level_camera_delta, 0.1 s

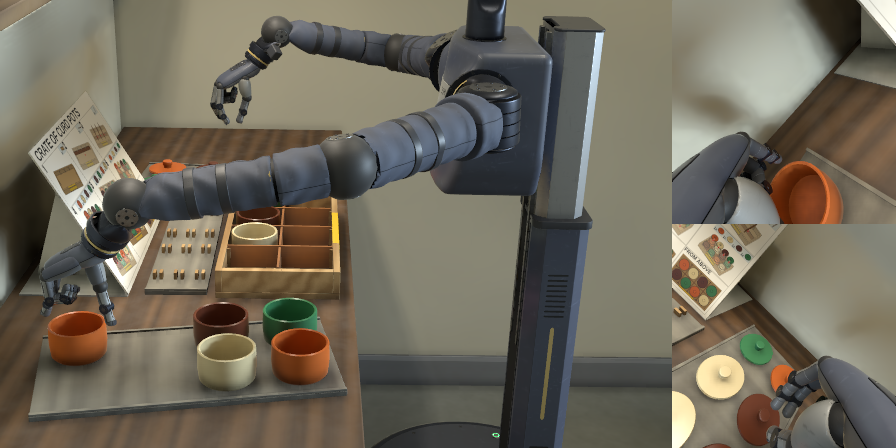R -227 609 2196, -1 100 -1, -98 -1 -19, 15, tips 15 32 125, 24 61 125, 6 62 125, -10 40 66, -21 39 60. L -381 683 1335, 0 100 -1, 97 0 -25, 65, tips 15 8 124, 15 -100 126, 7 -43 74, -10 -40 66, -21 -39 59. Base. Camera 762, 1 37 93, 100 -2 0

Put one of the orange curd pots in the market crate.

R500500500500500500501t500500500i500500500m500500500r500500500l500500500 L499515500500500500501t500499501i500498500m500500499r500500500l501501499 B500500500
